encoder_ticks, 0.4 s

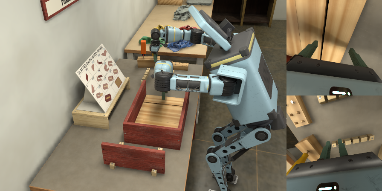R joints 120 26 -85 51 86 -94 -165, 675 -274 130, 0 -1 -100, -16 99 -1, 24. L joints 122 21 -101 100 -90 89 89, 472 84 64, -3 16 -99, 17 -97 -16, 101. Torso joints 367. Base. Camera -59 1610 1117, 35 -76 -55, -92 -39 -3
3410,2345,1085,2623,3028,979,169,24,3440,2282,896,3187,1028,3059,3061,101,367,0,0,2048

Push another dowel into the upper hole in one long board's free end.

3407,2361,1082,2656,3017,978,238,19,3450,2336,898,3247,1028,3059,3072,57,367,0,0,2048
